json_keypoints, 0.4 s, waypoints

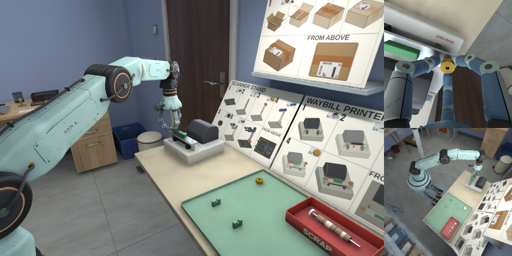R 596 290 106, 0 0 -100, 26 97 0, 30, tips 0 -23 147, 20 12 146, -20 11 146. Base. Camera 32 -499 488, 60 70 -37, 75 -67 -5
{"arm": {"points": [596.5, 290.3, 225.7, 589.8, 265.4, 105.8, 602.7, 314.1, 105.6], "thumb": [0.0, -23.1, 146.8], "index": [20.0, 11.9, 146.4], "middle": [-20.3, 11.2, 146.2]}, "base": [0.0, 0.0, 0.000]}

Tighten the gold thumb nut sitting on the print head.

{"arm": {"points": [596.6, 289.6, 225.3, 611.8, 268.8, 105.4, 581.5, 309.2, 105.2], "index": [20.1, 12.0, 146.3], "middle": [-19.9, 11.6, 146.2]}, "base": [-0.6, 0.4, 0.000]}
